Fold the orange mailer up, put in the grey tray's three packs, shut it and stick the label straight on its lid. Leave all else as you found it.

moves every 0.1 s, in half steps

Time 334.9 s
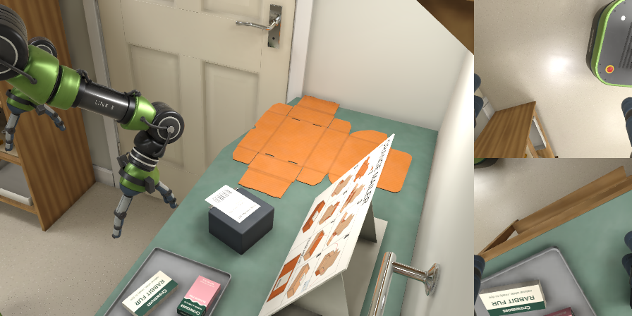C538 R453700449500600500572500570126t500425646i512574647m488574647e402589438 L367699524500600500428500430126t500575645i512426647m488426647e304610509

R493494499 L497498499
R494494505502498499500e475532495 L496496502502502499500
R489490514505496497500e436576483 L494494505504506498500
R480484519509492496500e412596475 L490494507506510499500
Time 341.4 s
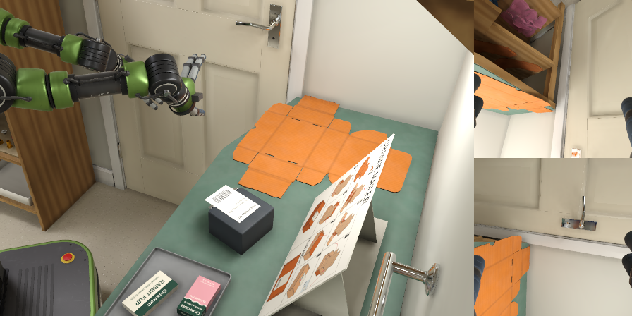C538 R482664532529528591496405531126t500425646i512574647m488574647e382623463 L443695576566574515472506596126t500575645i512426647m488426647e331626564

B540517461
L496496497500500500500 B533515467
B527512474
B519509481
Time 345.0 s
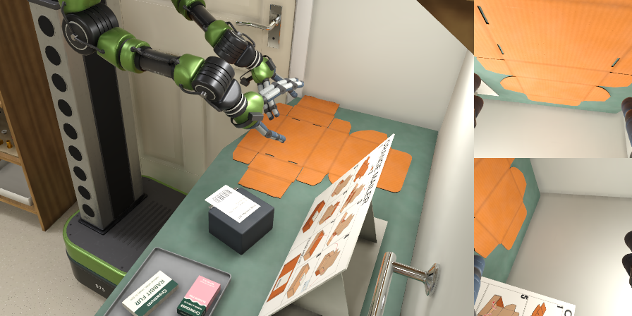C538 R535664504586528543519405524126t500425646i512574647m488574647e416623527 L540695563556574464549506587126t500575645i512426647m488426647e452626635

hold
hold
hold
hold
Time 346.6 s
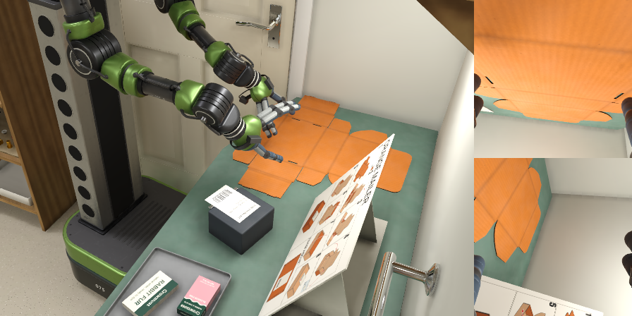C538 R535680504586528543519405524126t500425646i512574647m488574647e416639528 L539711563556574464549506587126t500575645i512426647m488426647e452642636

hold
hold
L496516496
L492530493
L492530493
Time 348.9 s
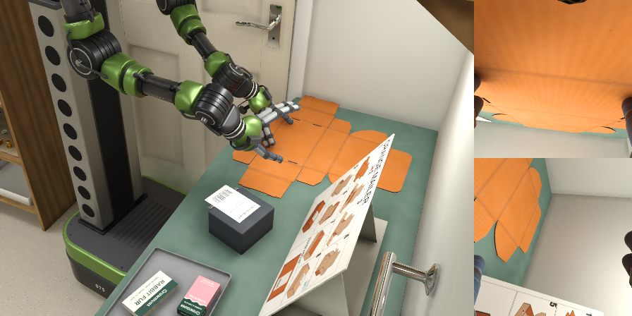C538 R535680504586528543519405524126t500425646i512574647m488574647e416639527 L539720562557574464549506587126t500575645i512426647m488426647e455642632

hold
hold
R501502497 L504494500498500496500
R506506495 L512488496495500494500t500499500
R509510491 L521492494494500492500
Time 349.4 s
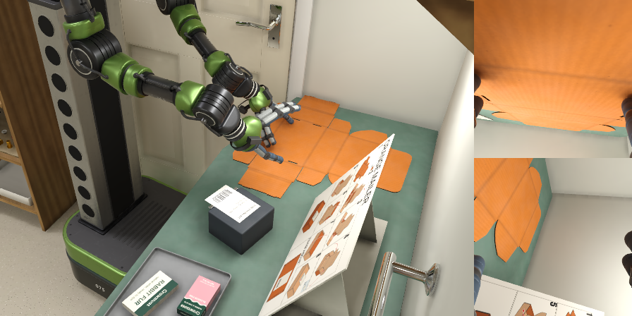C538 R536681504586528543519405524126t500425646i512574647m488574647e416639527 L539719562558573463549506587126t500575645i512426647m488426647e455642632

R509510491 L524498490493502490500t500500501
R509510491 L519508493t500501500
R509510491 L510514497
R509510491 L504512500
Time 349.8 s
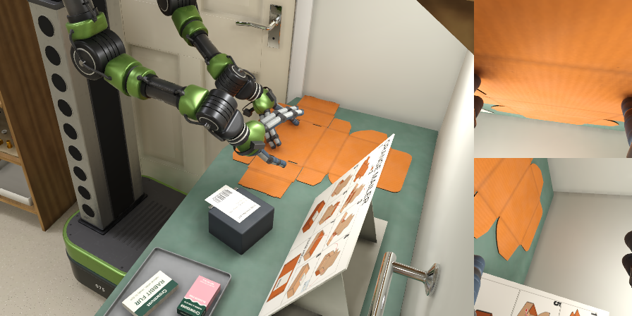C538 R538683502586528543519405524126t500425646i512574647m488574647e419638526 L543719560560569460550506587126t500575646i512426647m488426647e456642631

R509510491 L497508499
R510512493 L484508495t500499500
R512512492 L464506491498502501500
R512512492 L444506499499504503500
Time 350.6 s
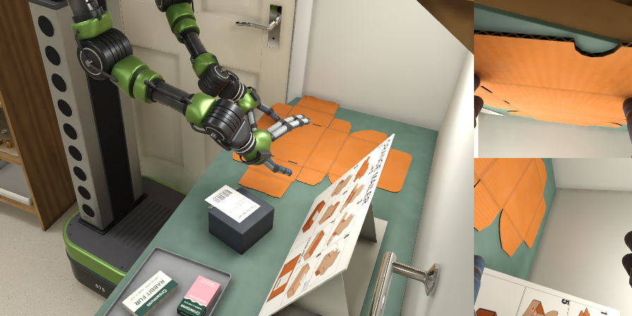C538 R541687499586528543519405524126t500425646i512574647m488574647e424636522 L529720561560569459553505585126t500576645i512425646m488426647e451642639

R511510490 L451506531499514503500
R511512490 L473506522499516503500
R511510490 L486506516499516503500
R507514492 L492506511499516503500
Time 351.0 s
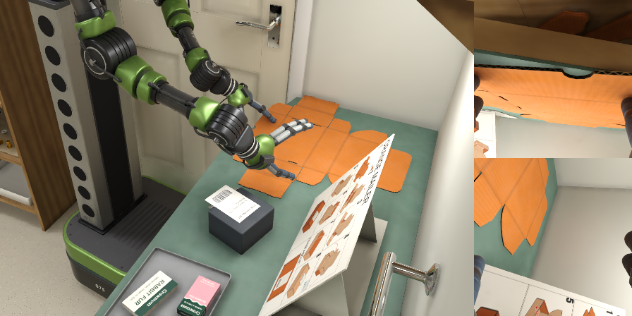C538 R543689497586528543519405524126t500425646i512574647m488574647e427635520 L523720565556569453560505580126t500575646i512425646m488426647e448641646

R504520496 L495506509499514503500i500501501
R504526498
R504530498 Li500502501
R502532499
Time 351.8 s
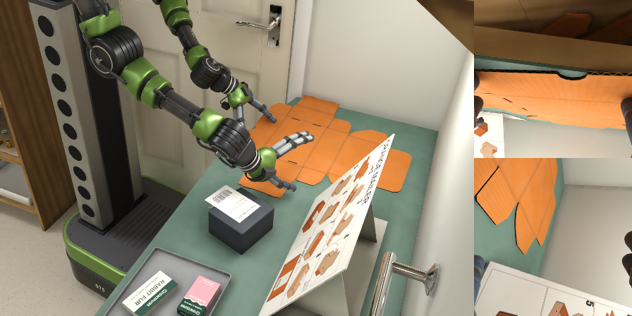C538 R545698496586528543519405524126t500425646i512574647m488574647e432633517 L522720566553569451565505576126t500574645i512425646m488426647e447640648

Li500503501
Lt500500501
Li500504501
hold
R501500502
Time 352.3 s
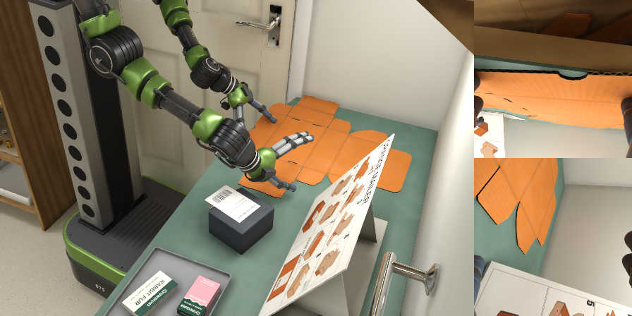C538 R545698496586528543519405524126t500425646i512574647m488574647e431633517 L522720566553569451565505576126t500575646i512426646m488426647e447640648

R503500501 Lt500499500
hold
Li500503502
Lt500499500
hold
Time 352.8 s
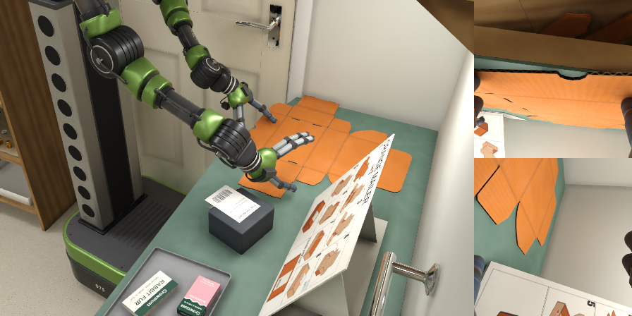C538 R545698496586528543519405524126t500425646i512574647m488574647e432632517 L522720566553569450565505576126t500575646i512426647m488426647e446640648

hold
R504500507498496501500 L499494503
R506500513496492502500 L502482504
R507500519495490503500 L509470505t500500499i500503501
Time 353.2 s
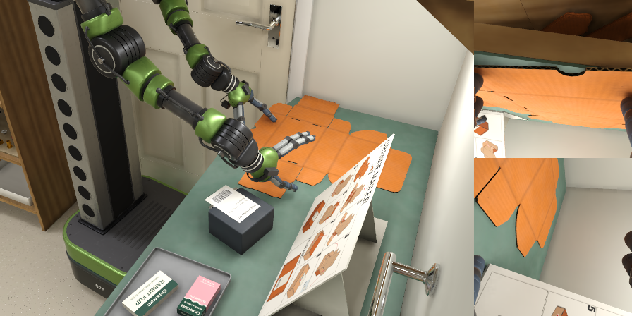C538 R546698497584529545519405526126t500425646i512574647m488574647e433632517 L523718566552569450565506576126t500574646i512428648m488426647e446640649

R505500520495490503500 L519462506t500501500i500500499
R505500520495490503500 L551466508501498506500i500498499
R505500520495490503500 L583470510503496514500
R507502519495488503500 L610474510504494518500
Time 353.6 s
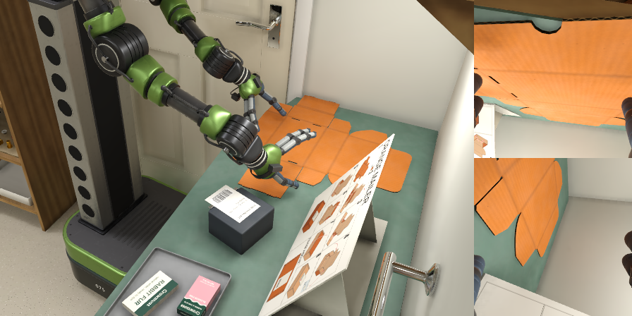C538 R547698500581532549518407530126t500425646i512574647m488574647e435631517 L532713567549572451564509577126t500575646i512427647m488426647e444640647

R507504519496488504500 L620476512505492520500
R509502518496490504500 L622480513505492520500
R507500519495490503500 L621484514505492520500
R505500520495490503500 L620490516507492519500
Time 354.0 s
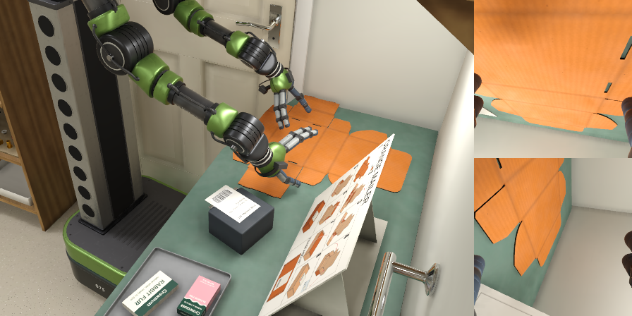C538 R548699503577535553518408534126t500425646i512574647m488574647e437630517 L554710570541579455559514580126t500575646i512426647m488426647e452642634

R505502520495490503500 L619498519507492519500
R504508516 L617508520507492519500
R502512513498496501500 L613516520507492519500
R500516509 L592522519505494515500
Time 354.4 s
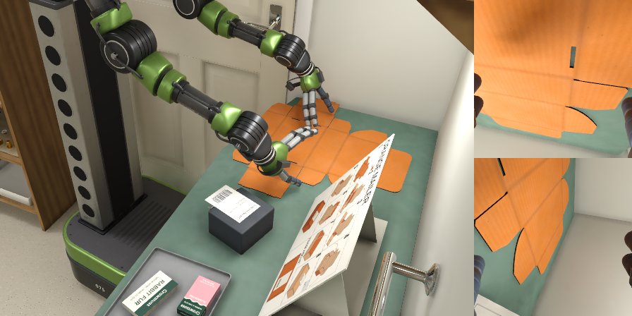C538 R549701506575537555518409537126t500425646i512574647m488574647e440629517 L572712573535585459554517582126t500575646i512426647m488426647e470640623

R498518510 L566524516504494512500
R498520510 L534526510
R496518511 L513524503
R496510506 L498518501
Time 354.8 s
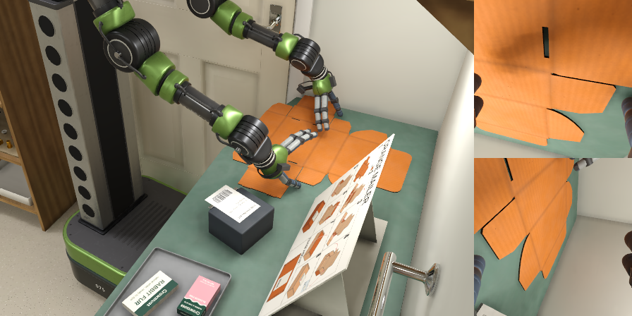C538 R549704508574537556518409537126t500426646i512574647m488574647e441628517 L580717575531587461551519584126t500575646i512426647m488426647e481637619

hold
hold
Rt500498499
hold
Rt500497499
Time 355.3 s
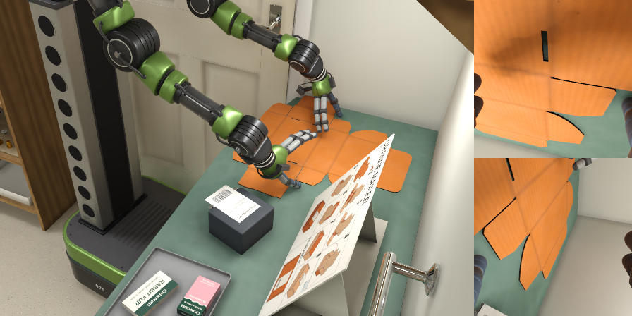C538 R549705507574537555518409537126t500427646i512574647m488574647e442628517 L580717575531587462551518584126t500576646i512426647m488426647e481637619

R492502506 L490500498t500499500
R485502510t500496498 L482500495
R478502511t500496498 L477500494
R474500511t500495498 L473500491
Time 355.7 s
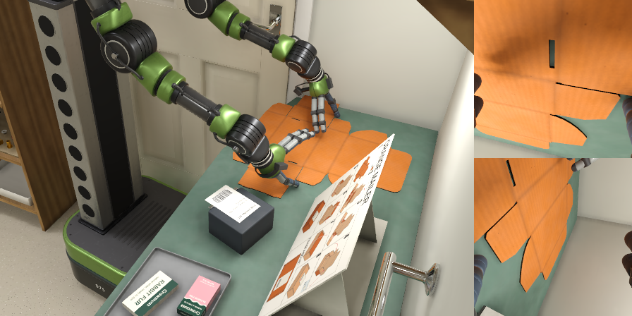C538 R548705509574537555518409537126t500427646i512574647m488574647e440629518 L578718574531587462551518584126t500576645i512426647m488426647e479638619

R467500501 L469500486499502503500
R456502493503502501500t500494498 L462500483
R442502495503504501500 L452500488498504501500
R431502505t500494497 L441500498498504501500t500498501
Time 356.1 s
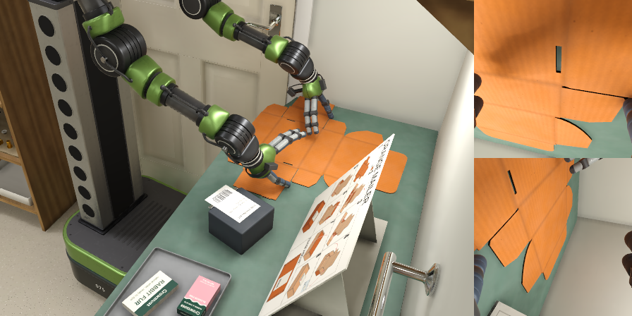C538 R541704508575537555518409537126t500426647i512574647m488574647e433633520 L571718572531587462553518583126t500576645i512426647m488426647e475639620

R420502519500504500500 L431500514498504501500t500497501
R416502528500504500500 L428498522498504501500
R416504533500508500500t500494497 L436500523498506501500
R420504533503512501500t500494497 L448500517498510501500
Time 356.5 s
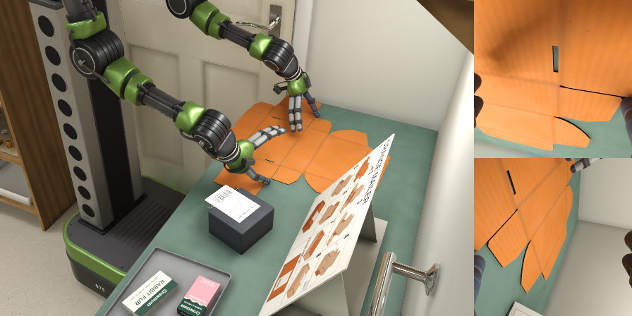C538 R527704512577537552519409537126t500425646i512574647m488574647e417639527 L560717575529587460555518581126t500574646i512426647m488426647e464641626

R433504527503514501500 L467500505500514500500
R445504520503516501500t500494497 L483500497500516500500
R458504514503516501500 L496500491500516500500
R464504513503514501500 L501500488498514501500t500500501
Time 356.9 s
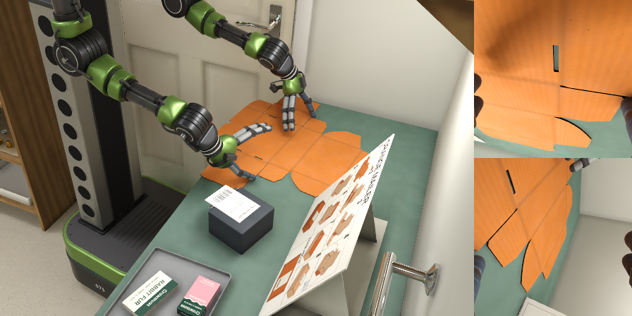C538 R519704515582537545522409534126t500426645i512574647m488574647e405641534 L557718574526587458563518576126t500574645i512426647m488426647e461642628

R470504511503512501500 L503500487498514501500
R476502510501510502500t500493497 L502500490498512501500
R483504506501508502500
L501500497
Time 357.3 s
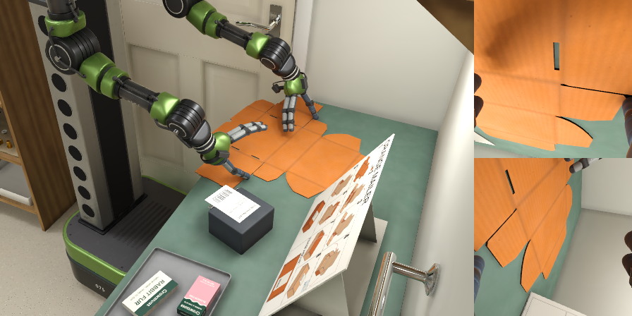C538 R516704516584537540524409533126t500425645i512574647m488574647e400642537 L557717573523587456567518572126t500576646i512426647m488426647e462642628

R492504502
Lt500498500
hold
R495502503 L500498500t500497500
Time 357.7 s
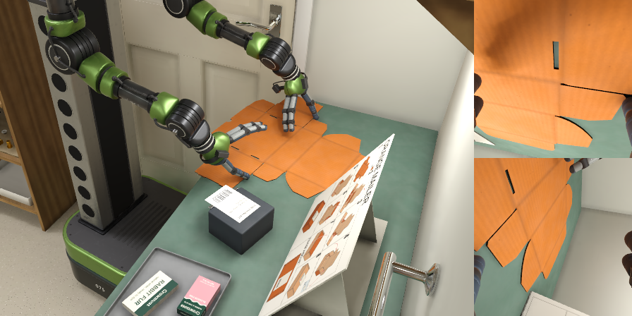C538 R516704516584537540524409533126t500425645i512574647m488574647e400642537 L557718573523587456567518572126t500576645i512426647m488426647e462642628

R499494498 L504488498
R504482496 L506476499
R511472490 L502466499t500500501
R518464487t500499500 L487462500499500498500t500502500
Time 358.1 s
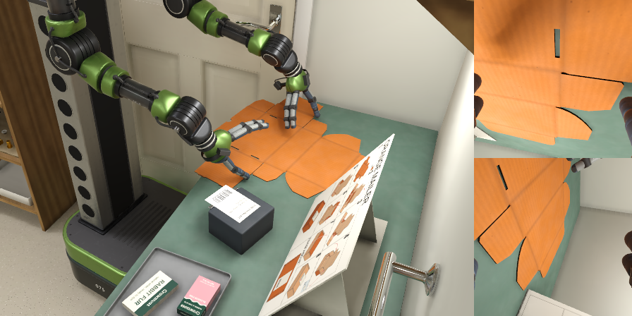C538 R517701515584537540525409532126t500419643i512574647m488574647e400642537 L558714572523587456567519572126t500574646i512426647m488426647e462642628

R529468477502500499500t500504502 L454472494498496492500
R542474468503498496500t500505503 L425486488494494483500
R554482460504498496500t500505502 L403498484491492478500
R559486457506498495500 L395502481489492474500
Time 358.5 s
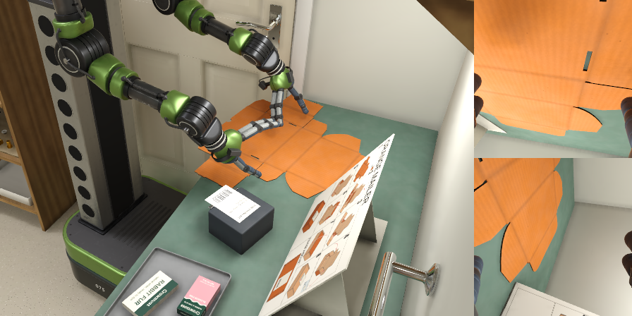C538 R525697509584535541523408531126t500424646i512574647m488574647e407641533 L546711570533583455566514574126t500575646i512426647m488426647e452642634

R563490455506498495500 L395506481489492474500
R563494455505498497500 L395514481489492474500
R564502457505498497500 L397524482489492474500
R565508459505498497500 L404530483488494475500
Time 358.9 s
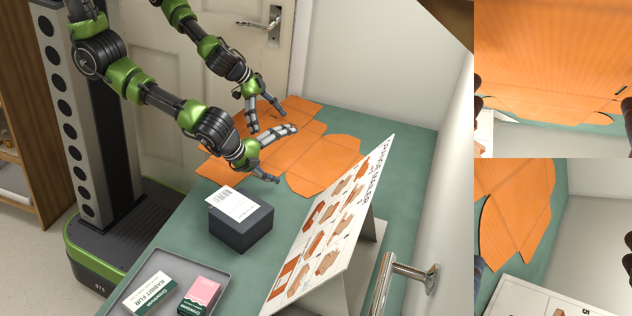C538 R536697502584531544520406527126t500425646i512574647m488574647e419638525 L528714566548574453564508577126t500575646i512426647m488426647e445641645

R565512459504498496500 L432534489491496482500
R559512462504498496500 L462534495495498489500
R540508473 L486528498
L493522499
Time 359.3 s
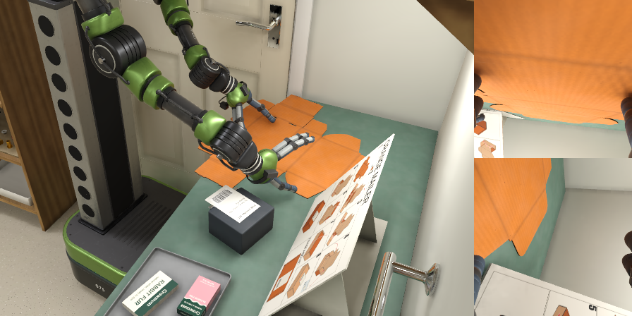C538 R545699496585528546518405525126t500425646i512574647m488574647e433632516 L522719565553569451563506578126t500575646i512426647m488426647e447640648

R504500498 L496518502
L496518502
R499498503 L497518504
hold
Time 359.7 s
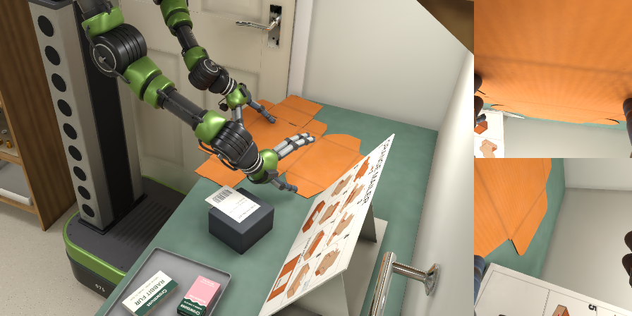C538 R546699496585528545518405525126t500425646i512574647m488574647e434631516 L521720565554568451563506577126t500576645i512427647m488426647e447640647

hold
Li500499499
Lt500498501
R501506502
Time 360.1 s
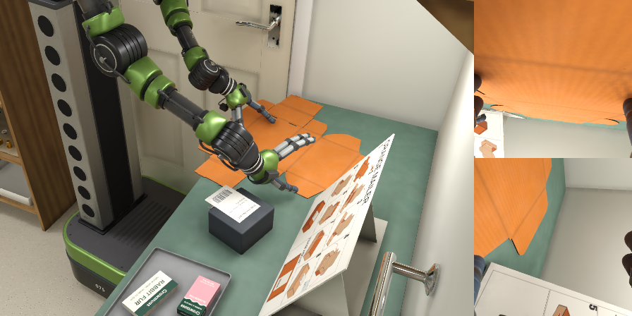C538 R546699496585528545518405525126t500425646i512574647m488574647e435631516 L521720565554568451563506577126t500576645i512427646m488426647e447641647

R500518504 Lt500497501i500498500
R502526504
R502526504
R504520507 Lt500497501
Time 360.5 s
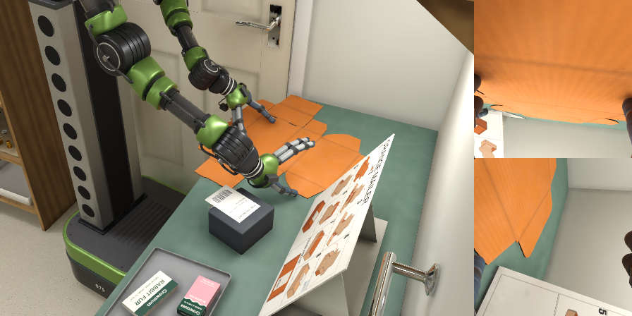C538 R546702496585528545518405525126t500425646i512574647m488574647e437630514 L521720565554568451563506577126t500576645i512426647m488426647e447641647

R507512510
R509504513
R510500515
R510500515 Lt500496502
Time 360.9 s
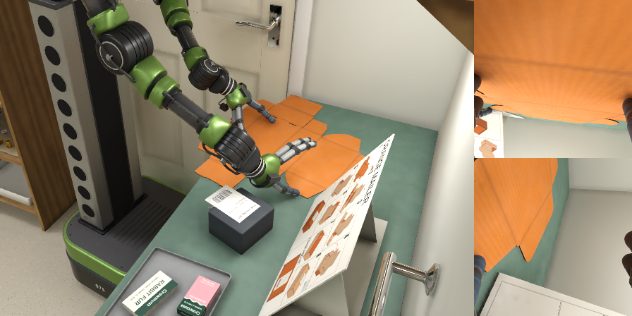C538 R548704498585528545518405525126t500426646i512574647m488574647e438629515 L521720565554568451563506577126t500576645i512426647m488426647e447641647

R509500513t500499500
R507498510
R504496509t500499500
R504494509 Li500498499
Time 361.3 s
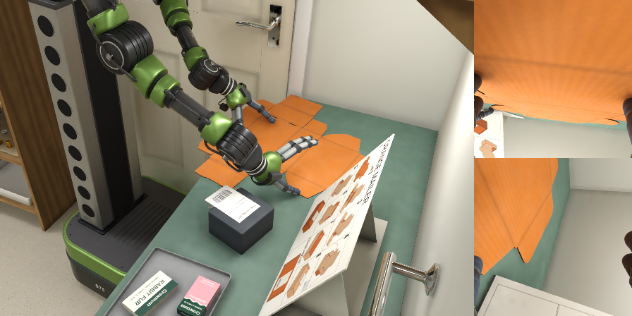C538 R548703499585529545519405526126t500423645i512574647m488574647e439629515 L521720565554568451563506577126t500576645i512426647m488426647e447641647

R504488507t500501500 Lt500495502
R504480509
R505470511t500504501
R506466513t500506502 Lt500495502
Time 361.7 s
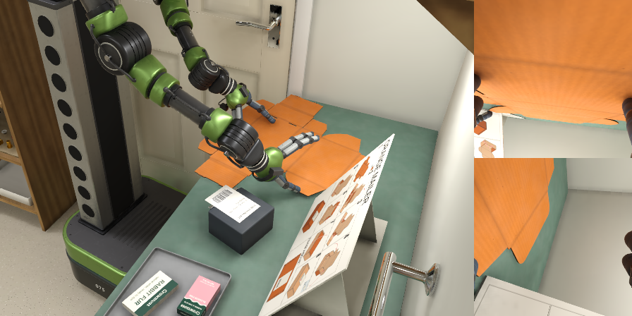C538 R549700500585529545519405526126t500420643i512574647m488574647e437630517 L521720565554568451563505578126t500576645i512426647m488426647e447641647

R508466516t500508503
R512468521t500509504
R516470523t500509504
R517472525t500509505
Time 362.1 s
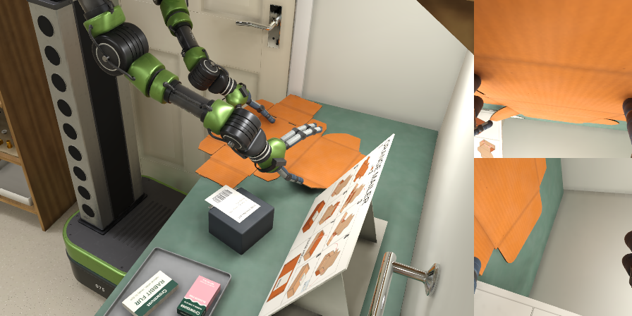C538 R550695502584530545519406527126t500422644i512574647m488574647e435632519 L521720565555568452562506578126t500576645i512426647m488426647e448641647

R518476527t500509504 Lt500494503
R516480528
R513486522t500507503 Lt500493503
R505484511
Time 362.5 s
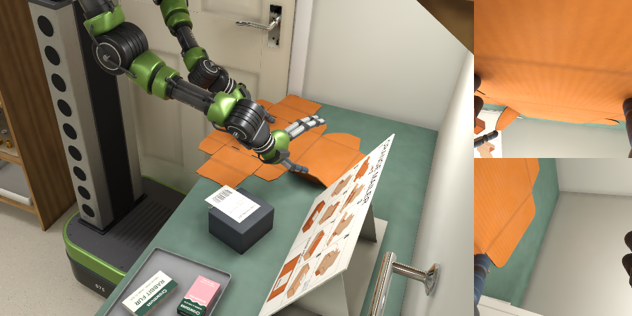C538 R552691505584530545519406527126t500430647i512574647m488574647e435632520 L521720565555568452562506578126t500576645i512426647m488426647e448641647

R496476497t500501501
R493472490t500498499
R493480490t500495498
Rt500495497 Lt500493502
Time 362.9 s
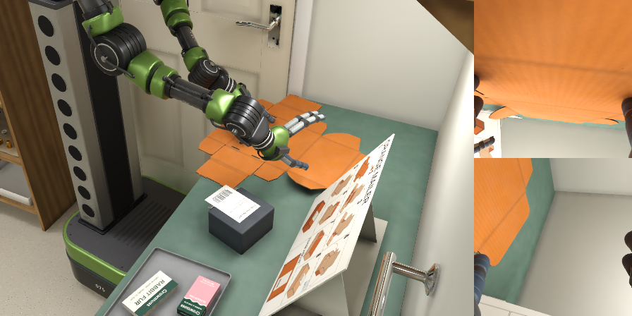C538 R552687504585528545518405525126t500428647i512574647m488574647e433633521 L521720565555568452562505579126t500575646i512425646m488426647e448641647

Rt500496498
R500500500
Lt500493503i500501500
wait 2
R499500498
Li500501501
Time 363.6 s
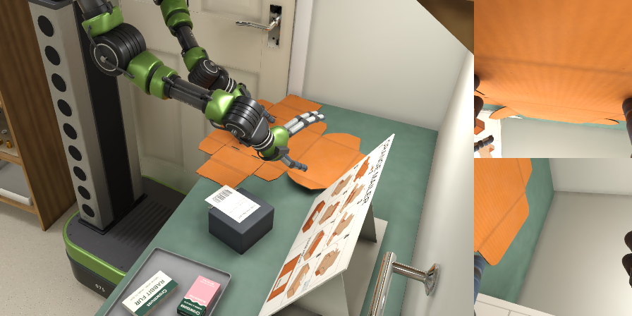C538 R552687504585528545518405525126t500425646i512574647m488574647e433633520 L521720565555568452562505579126t500576645i512425646m488426647e448641647

hold
Lt500492503
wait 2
R491522487
R482546473500498500500 Li500502501
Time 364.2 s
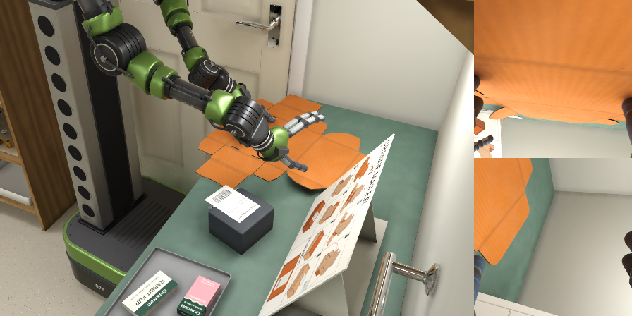C538 R552687504585528545518405525126t500425646i512574647m488574647e433633520 L521720565555568452562505578126t500576645i512425646m488426647e448641647

R477562467
R479562470500498500500
R488556484 Lt500492504
R496550497
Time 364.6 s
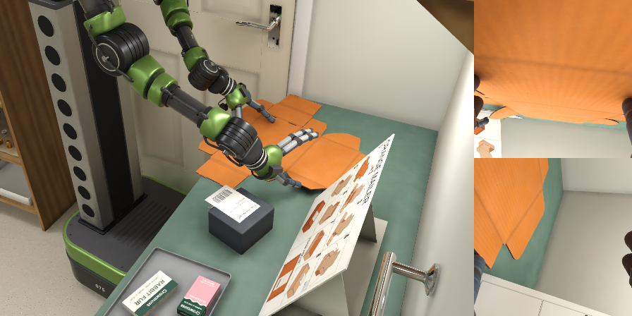C538 R548699499584528547517405525126t500425646i512574647m488574647e436630516 L521720565555568452562505578126t500576645i512425646m488426647e448641647

R509536513504500498500 Li500502501
R515524526508500494500 Lt500491503i500502501
R522510531512500492500
R523504533513500491500
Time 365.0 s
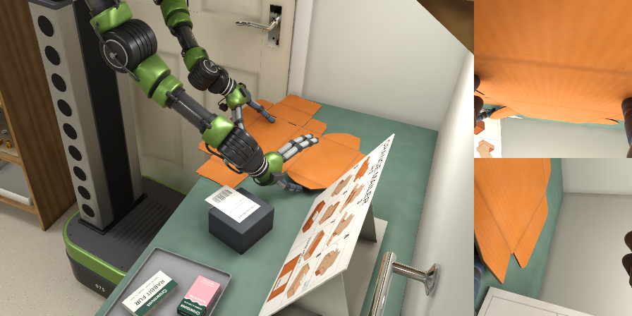C538 R550703502585523548514403521126t500425646i512574647m488574647e442627514 L521720565555568452562505579126t500575646i512425647m488426647e448641647

R522502531512500492500 Li500503501
R521502530510500493500
R520502530506502495500
R519500529
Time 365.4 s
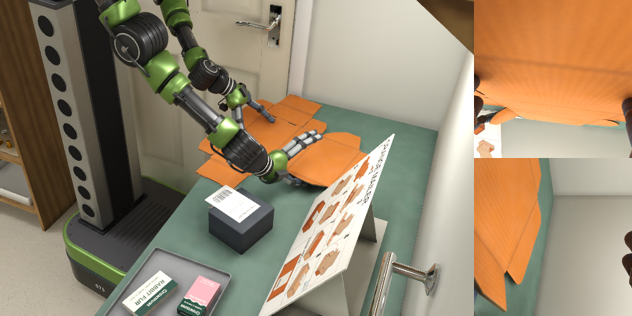C538 R553703507586517549511402516126t500425646i512574647m488574647e448622512 L521720565555568452562505578126t500576645i512425646m488426647e448641647

R515500526501502497500
R512498521t500499500 Li500504501
R506496513502500499500
R503490505504498498500 Lt500490503
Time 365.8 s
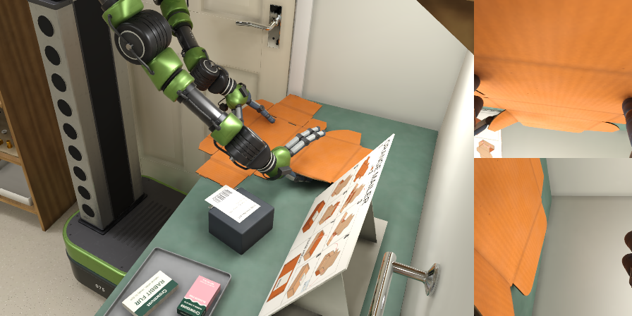C538 R556703510586516548509402515126t500425645i512574647m488574647e450622514 L521720565555568452562505578126t500576645i512425646m488426647e448641647

R498482505
R496470506500498496500 Li500504502
R492458511496498496500t500502501
R487448515493500495500t500503501 Lt500490504
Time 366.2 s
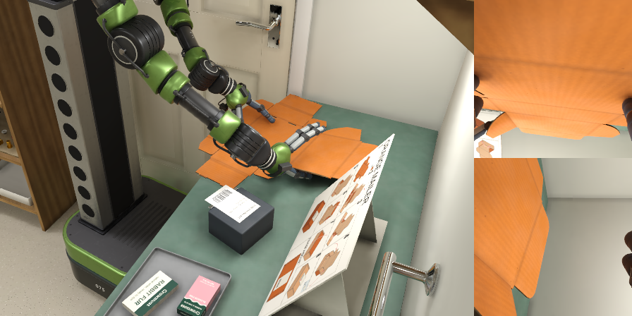C538 R556699511586514549508401515126t500422645i512574647m488574647e443627517 L522720565555568452562505578126t500576645i512425646m488426647e448641647

R482442518493500495500 Li500505502
R478438522493500495500t500504501
R472436525492500493500t500504502 Li500505502
R468436529490500494500t500505502
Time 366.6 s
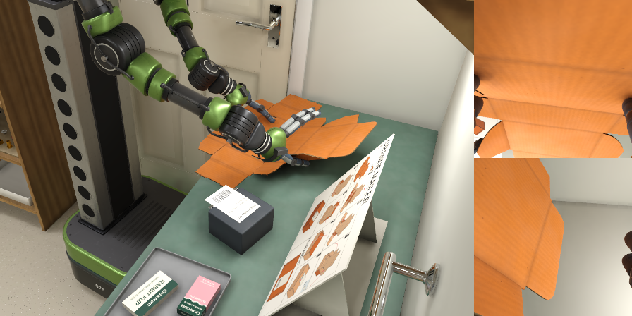C538 R553691514586515548506402520126t500423644i512574647m488574647e431634524 L521720565555568452562505578126t500576645i512425646m488426647e448641647

R462438532490500494500 Lt500489504
R458440537492500493500t500505502
R456446537492500493500 Li500506502
R456454537492500493500 Lt500489505
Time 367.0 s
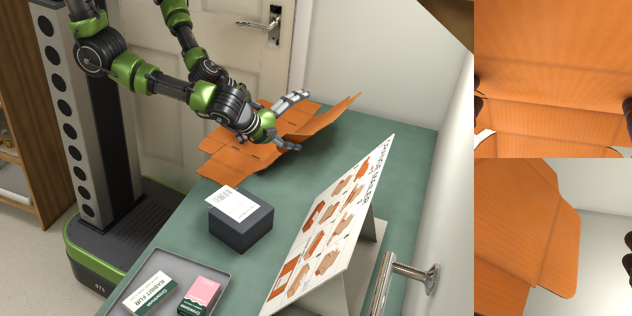C538 R545680520587515547502404526126t500424645i512574647m488574647e418639530 L521720565555568452562505578126t500576645i512425646m488426647e448641647

R469468527t500505502
R484486512
R509510487504500500500
R529530463508500503500 Lt500488504i500506503
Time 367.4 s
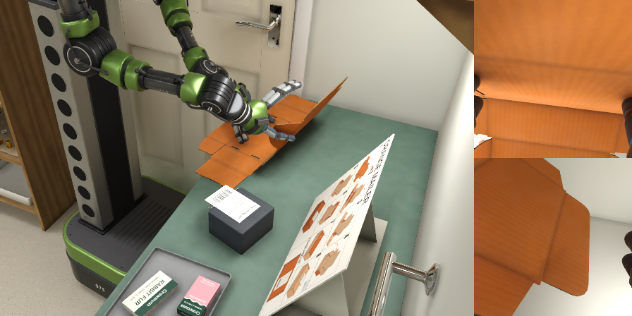C538 R541677522587514547500404529126t500426646i512574647m488574647e413640532 L521720565555568452562505578126t500576646i512426646m488426647e448641647

R536546446512500505500
R532554439512500505500t500501501
R525560438512500505500
R520562441512502507500t500499500
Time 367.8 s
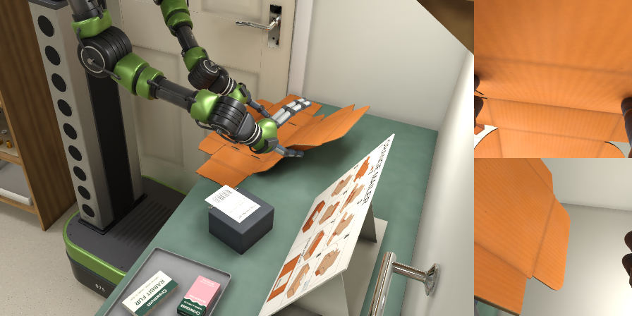C538 R547686513587513548503402522126t500428647i512574647m488574647e425637525 L522720565555568452562505579126t500575646i512425647m488426647e448641647

R516564452515502508500t500499499 Li500507503
R517566462517504507500 Li500508502
R515562472517506507500t500498499
R515560477515508508500t500498499
